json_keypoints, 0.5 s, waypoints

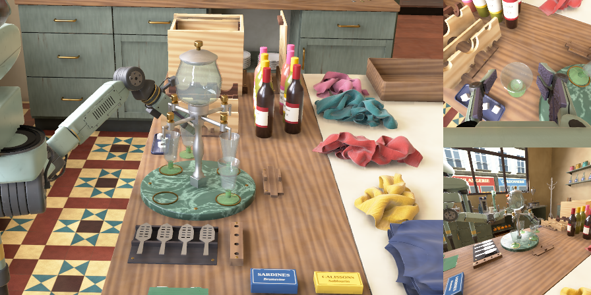R 520 707 113, 65 37 -67, 49 -87 0, 78. Base. Camera 631 -1104 858, 0 91 -42, 100 1 2
{"arm": {"points": [442.1, 663.2, 193.6, 495.6, 749.7, 113.3, 544.1, 664.6, 113.6]}, "base": [0.0, 0.0, 0.000]}

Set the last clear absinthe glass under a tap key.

{"arm": {"points": [442.1, 663.3, 193.5, 501.7, 739.1, 113.3, 537.9, 675.8, 113.5]}, "base": [0.0, 0.2, 0.000]}
